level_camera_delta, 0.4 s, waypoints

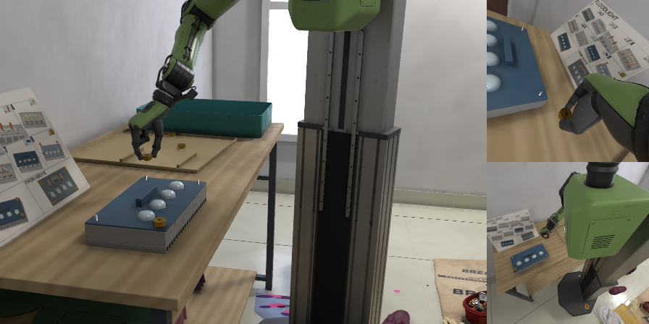R -246 364 1288, 1 100 1, -83 2 -55, 11, tips 14 30 125, 15 66 126, 7 45 62, -10 43 56. Base. Camera 461, 0 28 96, 100 -2 0

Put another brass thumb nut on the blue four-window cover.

R499499500500501500489t501508498i501491498m500500500r500499500 B500500573
